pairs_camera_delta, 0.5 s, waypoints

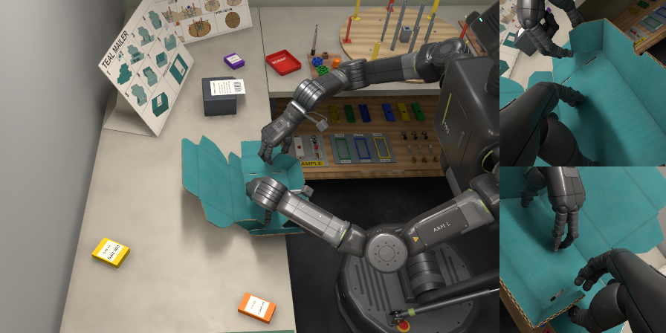R 79 -28 1502, -3 66 75, -87 35 -34, 28, tips 15 25 124, 24 68 125, 6 68 125, -10 40 66, -22 39 60. L 43 112 1430, -4 65 76, 12 76 -64, 96, tips 15 8 123, 24 -104 125, 6 -105 125, -10 -40 66, -21 -39 59. Base. Camera 1922, 2 -66 -75

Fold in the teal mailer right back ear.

R: position x=+27 y=+0 z=+2 rotation rx=-0.1 ry=+0.1 rz=-0.1 grip=+1 thumb thumb_x=+1 thumb_y=+0 thumb_z=+0 index index_x=+0 index_y=+0 index_z=+0 middle middle_x=+0 middle_y=+0 middle_z=+1 ring ring_x=-1 ring_y=+0 ring_z=+0 little little_x=+0 little_y=+0 little_z=+0 | L: position x=+29 y=+8 z=+10 rotation rx=-1.9 ry=+0.6 rz=-0.8 grip=-1 thumb thumb_x=+1 thumb_y=-2 thumb_z=+0 index index_x=+0 index_y=+1 index_z=+0 middle middle_x=-2 middle_y=+0 middle_z=+1 ring ring_x=+0 ring_y=+0 ring_z=+0 little little_x=+1 little_y=+0 little_z=+0 | base forward=+27 left=+0 turn_left=+0.0
